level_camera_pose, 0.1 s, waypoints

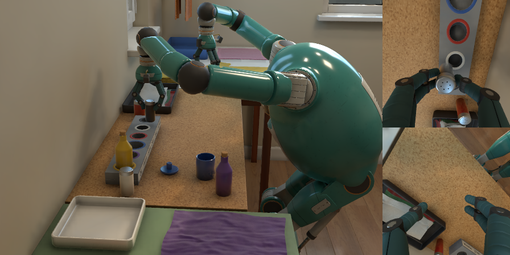R 61 506 1905, 0 100 1, 65 0 -76, 71, tips 0 -45 146, 12 43 147, -12 43 147. L -142 546 1574, 0 100 0, -100 0 8, 25, tips 0 22 145, 12 -20 146, -12 -20 146. Base. Camera 663, 0 37 93, 100 0 0
R515627726500600501565500424071t500500500i500500500m500500500 L464636644500600500400500508025t500500500i500500500m500500500 B500500500

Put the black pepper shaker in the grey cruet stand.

R515627726500600501566500425071 L460639656500600501400500508010t500483494i500515495m500515495
